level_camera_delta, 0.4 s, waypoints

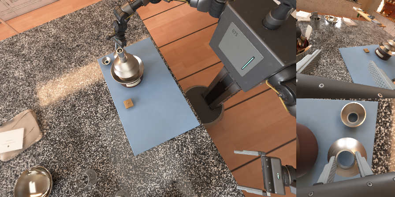R -306 933 719, -28 93 -25, -68 0 74, 43. L 289 626 -75, -92 38 10, 8 -7 99, 110. Camera 1031, -8 94 32, 100 8 0

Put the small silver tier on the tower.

R486336459500508500490 L501500500
